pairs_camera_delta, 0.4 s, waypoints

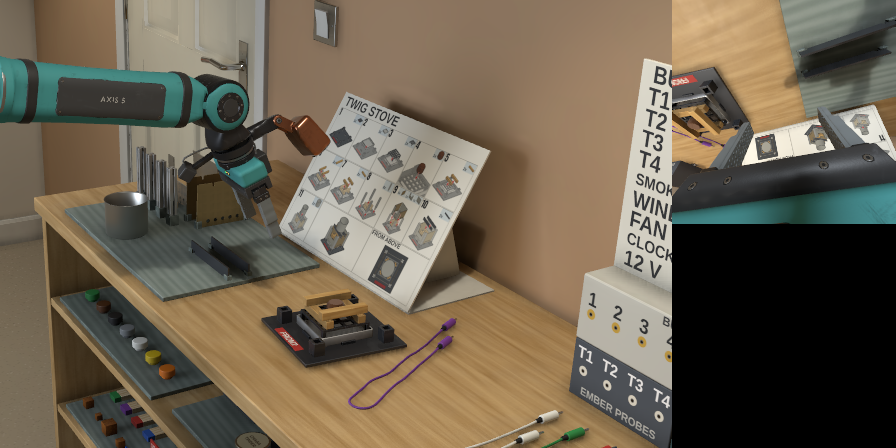R -126 -7 1828, 28 82 49, -48 -32 82, 90. Base. Camera 795, 4 -93 -36

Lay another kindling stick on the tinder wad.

position x=-79 y=-57 z=+129 rotation rx=-2.9 ry=-3.6 rz=+5.4 | base forward=+0 left=+0 turn_left=+0.0
